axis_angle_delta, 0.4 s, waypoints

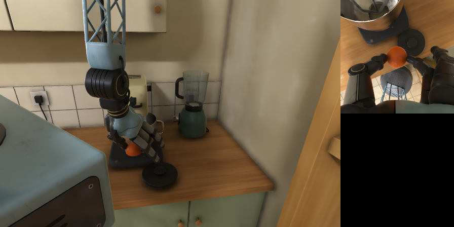R 495 213 1077, 37 13 -92, 34 -94 0, 48, tips 0 -38 175, 30 94 176, 0 33 178, -30 96 176. Camera 102 -230 1454, 75 54 -39, 59 -81 1

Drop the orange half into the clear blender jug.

position: 10.0 -6.4 8.9; rotation: 0.34 -0.33 -0.88 2.1; gripper: 3.3; thumb: 0.0 2.5 -0.7; middle: 0.0 -3.6 -1.4; ring: 0.0 0.0 0.0
